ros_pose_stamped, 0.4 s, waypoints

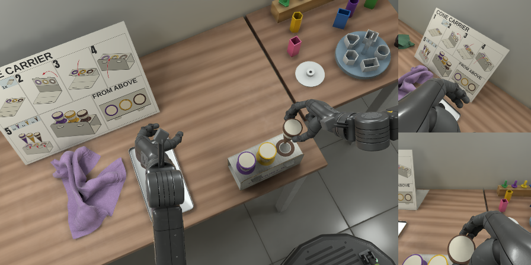R 492 77 1044, 11 58 -81, 96 -27 -6, 43, tips 15 17 124, 24 76 125, 6 75 125, -10 43 56, -22 42 51. L 591 380 1118, 45 -62 -64, -67 -71 23, 50, tips 15 -15 124, 24 -79 125, 6 -79 125, -10 -40 66, -21 -39 60. Base. Camera 191 401 2067, 36 -9 -93, -41 -91 -7
right_pose: {position: {x: 0.4917, y: 0.0770, z: 1.0439}, orientation: {x: -0.763, y: -0.568, z: -0.227, w: 0.210}}
right_gripper: {position: 0.0433}
right_thumb: {thumb_x: 0.0153, thumb_y: 0.0170, thumb_z: 0.1241}
right_index: {index_x: 0.0236, index_y: 0.0761, index_z: 0.1252}
right_middle: {middle_x: 0.0065, middle_y: 0.0747, middle_z: 0.1251}
right_ring: {ring_x: -0.0097, ring_y: 0.0429, ring_z: 0.0558}
right_little: {little_x: -0.0219, little_y: 0.0418, little_z: 0.0510}
left_pose: {position: {x: 0.5906, y: 0.3798, z: 1.1176}, orientation: {x: 0.858, y: -0.289, z: 0.344, w: 0.248}}
left_gripper: {position: 0.0498}
left_thumb: {thumb_x: 0.0154, thumb_y: -0.0145, thumb_z: 0.1244}
left_index: {index_x: 0.0241, index_y: -0.0793, index_z: 0.1252}
left_middle: {middle_x: 0.0063, middle_y: -0.0794, middle_z: 0.1255}
left_ring: {ring_x: -0.0096, ring_y: -0.0401, ring_z: 0.0660}
left_little: {little_x: -0.0209, little_y: -0.0389, little_z: 0.0597}
base: {forward: 0.0000, left: 0.0000, turn_left: 0.000}

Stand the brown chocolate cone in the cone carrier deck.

right_pose: {position: {x: 0.4916, y: 0.0770, z: 1.0180}, orientation: {x: -0.763, y: -0.583, z: -0.211, w: 0.182}}
right_gripper: {position: 0.0283}
right_thumb: {thumb_x: 0.0162, thumb_y: 0.0282, thumb_z: 0.1224}
right_index: {index_x: 0.0228, index_y: 0.0692, index_z: 0.1242}
right_middle: {middle_x: 0.0064, middle_y: 0.0683, middle_z: 0.1234}
right_ring: {ring_x: -0.0098, ring_y: 0.0432, ring_z: 0.0556}
right_little: {little_x: -0.0215, little_y: 0.0418, little_z: 0.0510}
left_pose: {position: {x: 0.5914, y: 0.3795, z: 1.1172}, orientation: {x: 0.859, y: -0.291, z: 0.343, w: 0.246}}
left_thumb: {thumb_x: 0.0154, thumb_y: -0.0147, thumb_z: 0.1244}
left_index: {index_x: 0.0240, index_y: -0.0787, index_z: 0.1259}
left_middle: {middle_x: 0.0063, middle_y: -0.0795, middle_z: 0.1256}
left_ring: {ring_x: -0.0097, ring_y: -0.0403, ring_z: 0.0659}
left_little: {little_x: -0.0207, little_y: -0.0388, little_z: 0.0597}
base: {forward: 0.0001, left: 0.0000, turn_left: 0.000}
